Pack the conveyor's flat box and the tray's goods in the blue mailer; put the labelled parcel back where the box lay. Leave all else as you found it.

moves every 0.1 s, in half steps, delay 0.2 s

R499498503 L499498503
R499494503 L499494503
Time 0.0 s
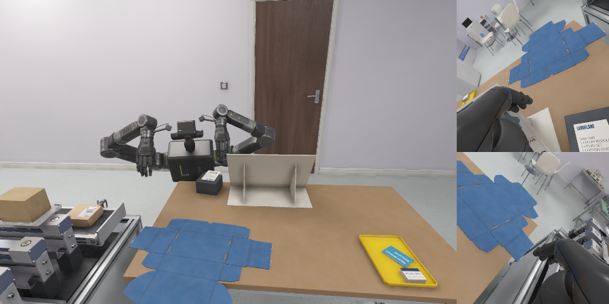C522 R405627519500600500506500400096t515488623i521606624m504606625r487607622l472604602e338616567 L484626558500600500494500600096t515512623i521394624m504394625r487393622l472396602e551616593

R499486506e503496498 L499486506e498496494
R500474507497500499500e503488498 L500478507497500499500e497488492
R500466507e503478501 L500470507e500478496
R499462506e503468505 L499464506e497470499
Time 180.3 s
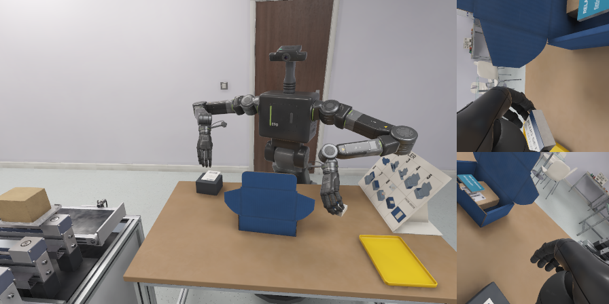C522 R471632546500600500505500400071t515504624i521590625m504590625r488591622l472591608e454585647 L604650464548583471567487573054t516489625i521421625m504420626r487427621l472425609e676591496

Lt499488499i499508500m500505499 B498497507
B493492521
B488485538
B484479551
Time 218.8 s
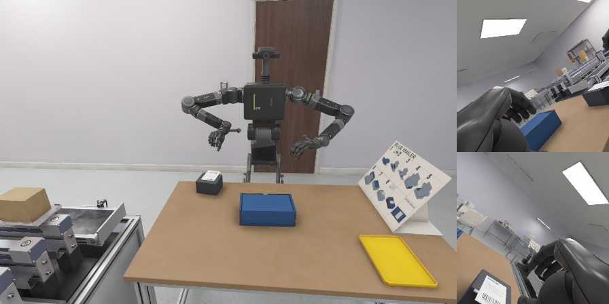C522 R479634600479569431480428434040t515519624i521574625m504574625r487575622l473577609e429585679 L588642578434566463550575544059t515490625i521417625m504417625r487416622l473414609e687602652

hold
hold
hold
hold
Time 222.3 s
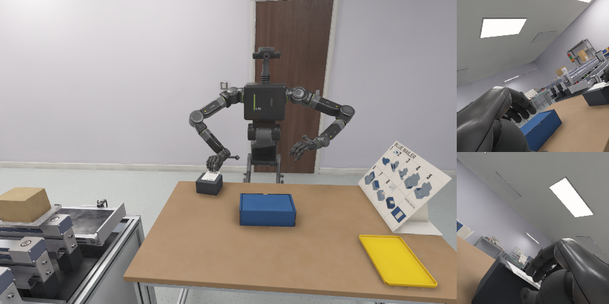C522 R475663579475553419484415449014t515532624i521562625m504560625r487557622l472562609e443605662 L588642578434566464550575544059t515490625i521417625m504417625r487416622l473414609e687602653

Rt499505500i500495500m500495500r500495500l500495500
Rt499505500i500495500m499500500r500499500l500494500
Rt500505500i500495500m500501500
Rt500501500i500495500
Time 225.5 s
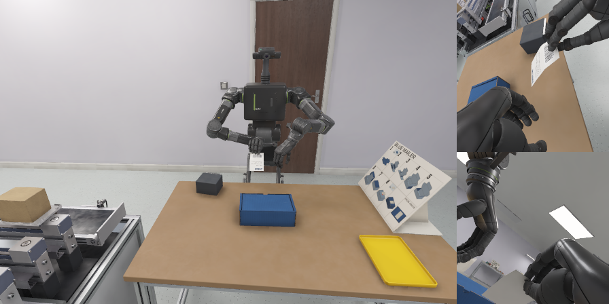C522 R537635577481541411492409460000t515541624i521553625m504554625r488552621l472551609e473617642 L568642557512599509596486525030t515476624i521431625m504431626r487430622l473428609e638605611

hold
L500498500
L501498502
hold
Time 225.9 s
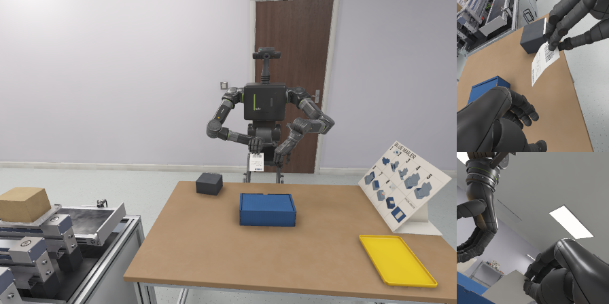C522 R537636577481541411492409460000t515541624i521553625m504554625r488552621l472551609e473617642 L568642556512599509596486526030t515476624i521431625m504431626r487430622l473428609e638605611

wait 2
B502500500
B509499502
B518499504
B528498506
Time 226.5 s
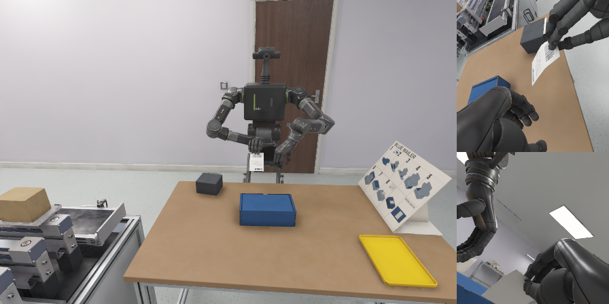C522 R537635577481541411492409460000t515541624i521553625m504554625r488552621l472551609e473617642 L568642556512599509596486526030t515476624i521431625m504431626r487430622l473428609e638605611

B537497507
B544497509
B549497510
B554497511
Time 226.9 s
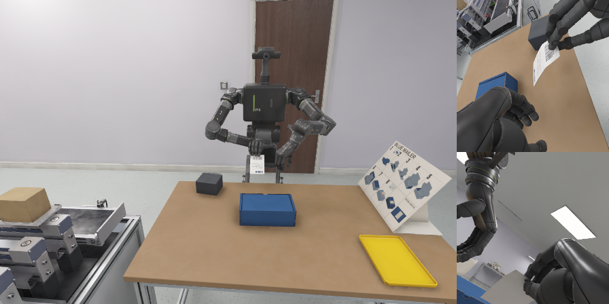C522 R536635563483541410493409460000t515541624i521553625m504554625r488552621l472551609e470617624 L568642543512599509595486528030t515476624i521431625m504431626r487430622l473428609e636605597

B556497511
B557497512
B556496511
B554496511
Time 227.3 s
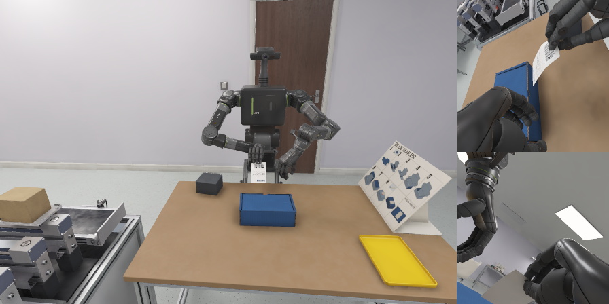C522 R535635542485541410494409460000t515541624i521553625m504554625r488552621l472551609e468617604 L568642523512599509594486530030t515476624i521431625m504431626r487430622l473428609e634605581

B549497510
B543498509
B536498507
B528498506
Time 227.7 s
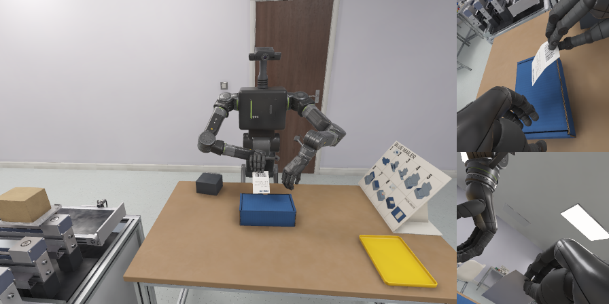C522 R534636518488541409495409459000t515541624i521553625m504554625r488552621l472551609e465617578 L568643500512599510593486533030t515476624i521431625m504431626r487430622l473428609e633605560

B518498504
B509499502
hold
hold
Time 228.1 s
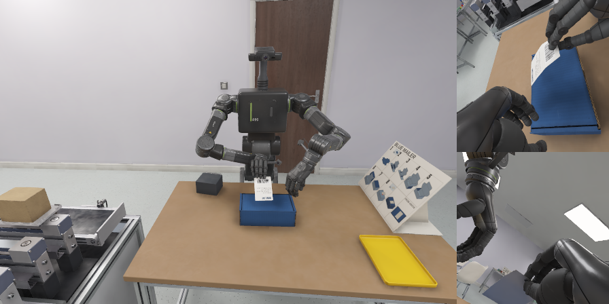C522 R535636505490541409496409459000t515541624i521553625m504554625r488552621l472551609e465617564 L569643487511599510593486535030t515476624i521431625m504431626r487430622l473428609e633605550

hold
hold
R498500497
hold
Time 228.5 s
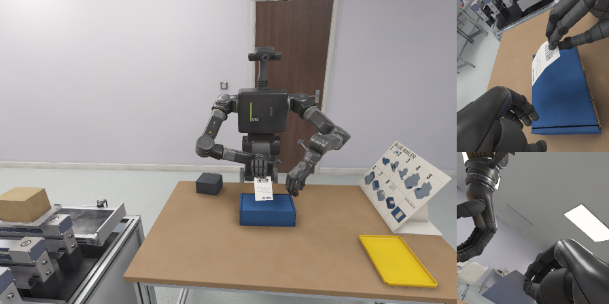C522 R535635505490541409496409460000t515541624i521553625m504554625r488552621l472551609e465617563 L569642488511599510592486535030t515476624i521431625m504431626r487430622l473428609e632605549

hold
Rt498505498
hold
hold
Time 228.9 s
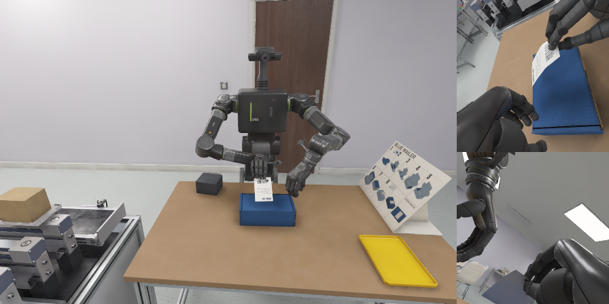C522 R535635505490541409496409459000t515541624i521553625m504554625r488552621l472551609e464617563 L569642487511599510592486535030t515476624i521431625m504431626r487430622l473428609e632605549

R499510503 L482500505
R500524507 L459504510
R501534509 L447506510
R500538507 L446506508
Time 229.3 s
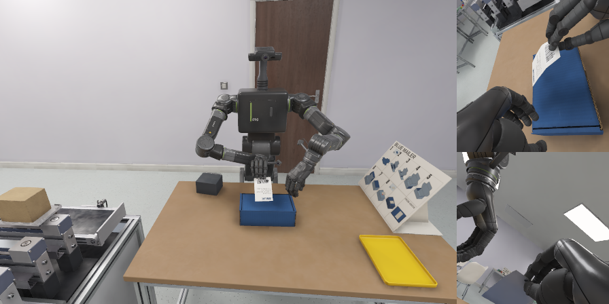C522 R535636505490541409496409460000t514541624i521553625m504554625r488552621l472551609e465617563 L567643487511599510592486535030t515476624i521431625m504431626r487430622l473428609e631605549

R499538506 L445508507
R499534503e508510505 L448508507
R500528504 L448508507
R500522507 L448508507498500501500
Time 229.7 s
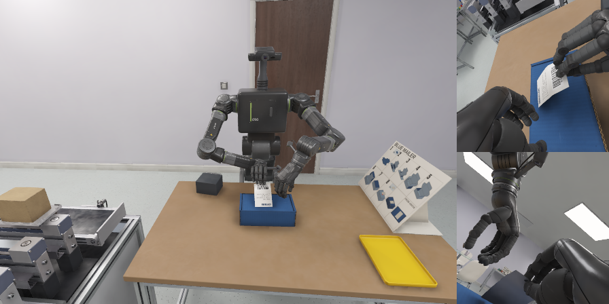C522 R535645506490541409496409460000t514541624i521553625m504554625r488552621l472551609e466622566 L556645489512599510592486535030t515476624i521431625m504431626r487430622l473428609e624606547

R499520510 L450508508
R500520512 L452512507
R500520512 L458518505
R501520509 L467524504
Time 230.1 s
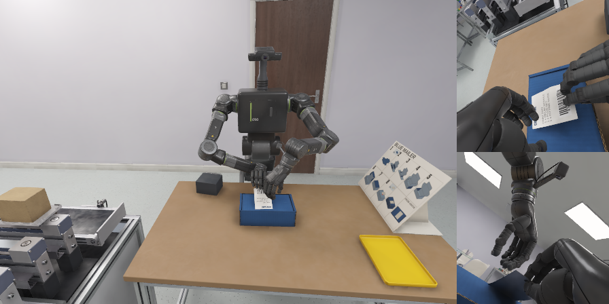C522 R535651507490541409496409460000t514541624i521553625m504554625r488552621l472551609e468625567 L543647490511599510593486535030t515476624i521431625m504431626r487430622l473428609e614608545

R502512506 L483530504
L493534504
L499530503
L501520502
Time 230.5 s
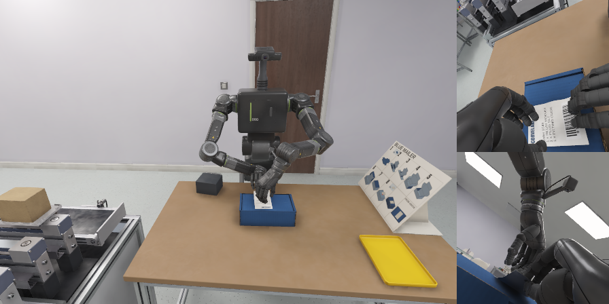C522 R535655509490541409496409460000t514541624i521553625m504554625r488552621l472551609e469627569 L537652491511599510593486535030t515476624i521431625m504431626r487430622l473428609e610609545

L501516502
L501516502
L501514502
Lm500497501
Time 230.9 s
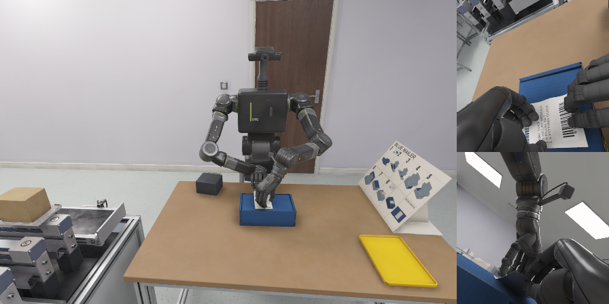C522 R535655509490541409496409460000t514541624i521553625m504554625r488552621l472551609e469627569 L537658491511599509593486535030t515476624i521431625m504432625r487430622l473428609e610612546

Lm500496501
Lm500495502
Lm500494502
Li501498501r500500499
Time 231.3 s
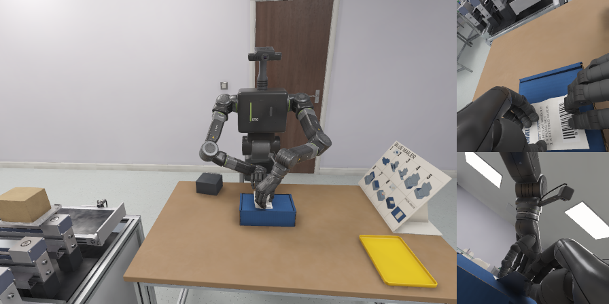C522 R535655509490541409496409460000t514541624i521553625m504554625r488552621l472551609e469627569 L536658491510599509593487535028t515476624i521432625m504434624r487430622l473428609e609612547

Li501497501m500493502
R501498502
Rt500506498 Li500497501m500493502
Li500497502m500493503
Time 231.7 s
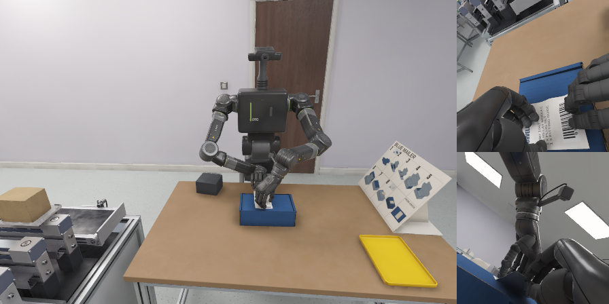C522 R535655509490541409496409460000t514541624i521553625m504554625r488552621l472551609e469627568 L536658490510599509593488535028t515476624i521432625m504433624r487430621l473428609e609612547

Lm500492503
Li500496501
Rt500504499i499497499
R502496503t500501500i500499500m500499500
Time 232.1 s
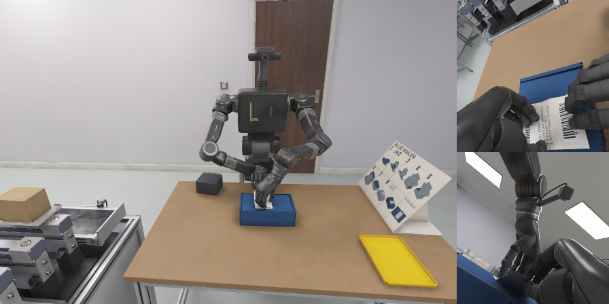C522 R535655509490541409496409460000t514541624i521553625m504554625r488552621l472551609e469627568 L536658490510599509593488535029t515476624i521432626m504432625r487430621l473428609e610612547

R500494504t500499500i500501500m500501500r500501500l500501500 Li500495501
Rt500499500i500502500m500502500r500502500l500502500 Lm499492503
R500496504t500499499i500503500m500503500r500503500l500503500
R500498507t500498499i500503500m500503500r500503500l500503500
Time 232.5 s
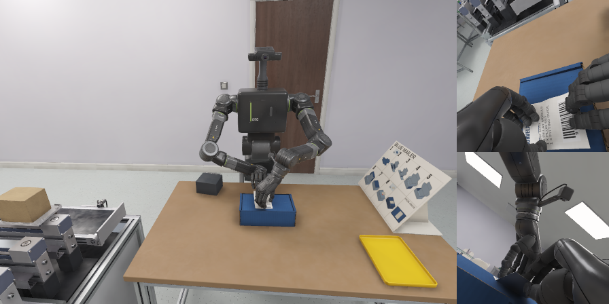C522 R535654509490541409496409460000t514539624i521553625m504554625r488553621l472551609e469626568 L537658490510599509593488535029t515476624i521432626m504431625r487430621l473428609e610612547

R500498507t501495499i500506500m500506500r500507500l500508500 Li500494501
R501498509t501495500i500506501r500507501l500511500e496512512
R501498509t501496500e494514516
R500498512m500502501 Lm500491503
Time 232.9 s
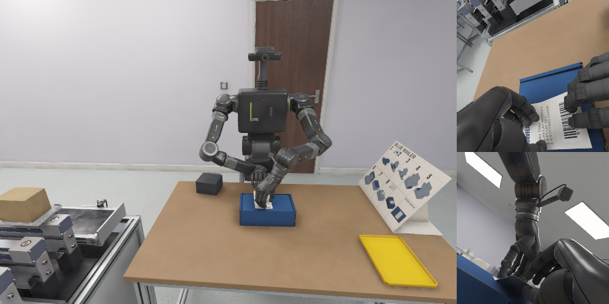C522 R535654509490540409496409460011t514533624i521558625m504560625r488559621l472558609e469627569 L537658491510599509593488535029t515476624i521432626m504431625r487430621l473428609e610612547

Rt501500499i500501500
R501498513t501501499r500501500 Li500493500m500491504
R502498515
R502498515t501502499
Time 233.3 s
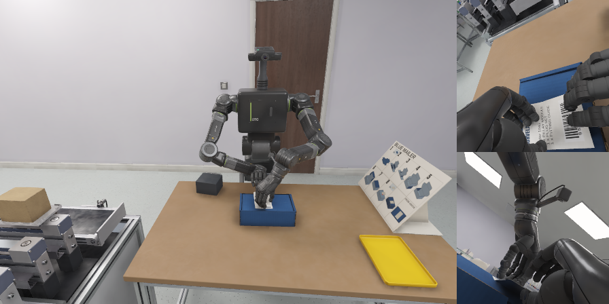C522 R535654510490540409496409460018t515529625i521561625m504562625r488562622l472565609e468628571 L537658491510599509593488535029t515476624i521432626m504431625r487430621l473428609e610612547

R502498515t501503499 Lm499490504
hold
Rt499501501 Li500498501m499489504
hold
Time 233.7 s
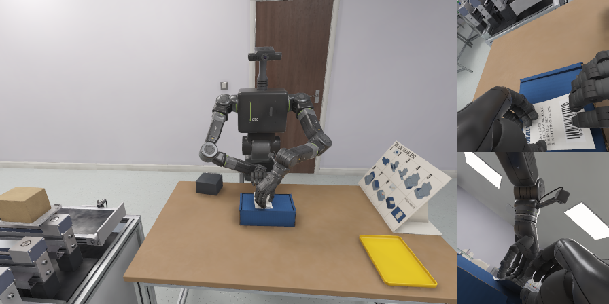C522 R536654513490540409496409460017t516531624i521562625m504562625r488563622l472565609e468629571 L536658491510599508593488535031t515476624i521427625m504432625r487430621l473428609e610612547

L504514502i501500501
Li501501500
Lm499489503
R499500498 Li500502500
Li500502500
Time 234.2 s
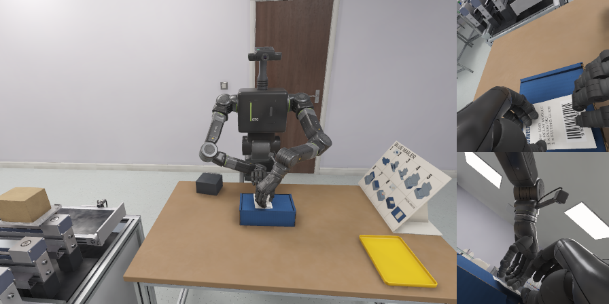C522 R536654513490541409496409460016t515531625i521562625m504562625r488563622l472565609e468629571 L537658491510599508593488535031t515476624i521428626m504431626r487430621l473428609e610612547

R499498498 Li500502500
Li500503500
hold
R500500500 Lm499488503
R499500510e496508509 L504512495i499502500
R499498524e491520523 L504510488m500488503
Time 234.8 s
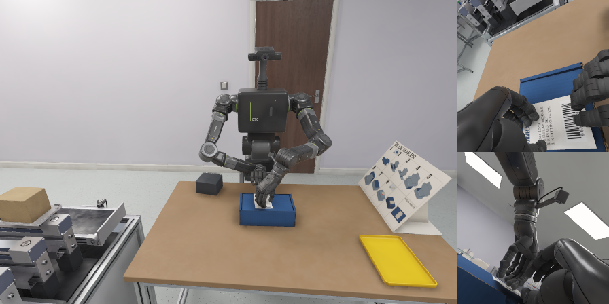C522 R535654512490541409496409460016t515531625i521562625m504562625r488563622l472565609e468629571 L536658491510599508593488535030t515476624i521431626m504431625r487430621l473428609e610612547

R497492540e483528537 L503508482
R492488550e476532548 L501510483i500499499
R477474550e463524550 L502510489
R463458542e452504536 L504510500
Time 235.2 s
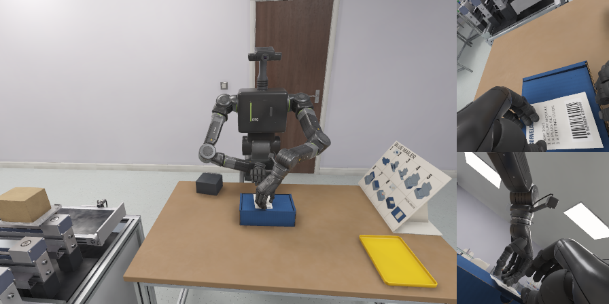C522 R535653519490541409496409459016t515531625i521562625m504562625r488563622l472565609e466633576 L536658488510599509593487535029t515476624i520432626m504430625r487430621l473428609e608611546

R448446531e441480519 L506510513
R438438518e432466512 L504510526m499489504
R440438510e435462510 L503510538
R448446507e446464508 L504512547m500493503
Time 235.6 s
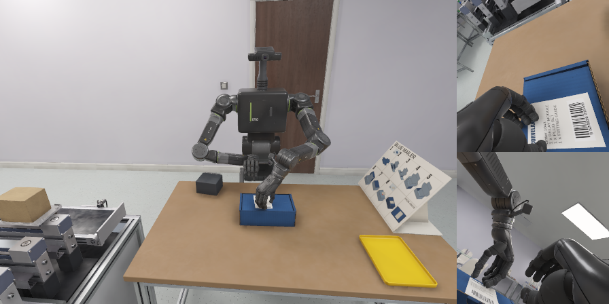C522 R524642528490541409496409459016t515531625i521562625m504562625r488563622l472565609e452632584 L537657489510599508593488536032t515476624i521431625m503427626r487430621l473428609e609611546

R470466505 L506514551m500495502
R490488504 L508514550m501497502e526512512
R500496500 L508514550m501499502
L507514548m502500501
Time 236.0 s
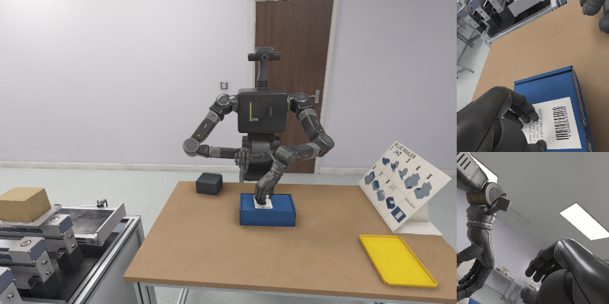C522 R516634529490541409496409459016t515531625i521562625m504562625r488563622l472565609e444626586 L537657498510599507593488536033t515476624i521431625m503424627r487430621l473428609e616614549

L507514548m502501501
L507512548m502501501
L507510545m501501501
L506510539
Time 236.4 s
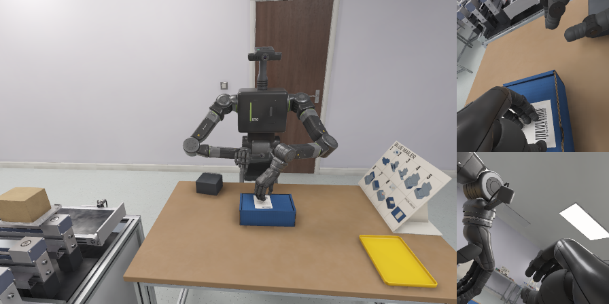C522 R516634528490541409496409460016t515531625i521562625m504562625r488563622l472565609e444626586 L538658507510599508593488536031t515476624i521431625m504428626r487430621l473428609e621617551

L506510527m500500501
hold
hold
hold
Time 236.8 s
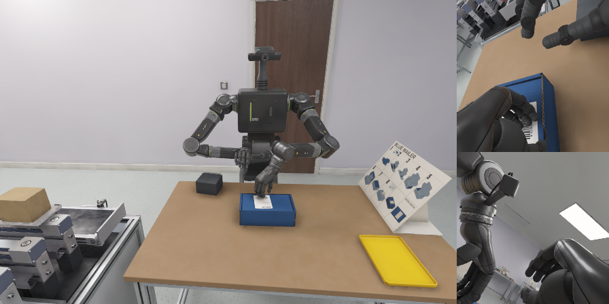C522 R516634529490541409496409460016t515531625i521562625m504562625r488563622l472565609e444626586 L538658512510599508593488536030t515476624i521431625m504431626r487430621l473428609e623618553

hold
hold
R502498503
hold
R504498502 Lm500498501
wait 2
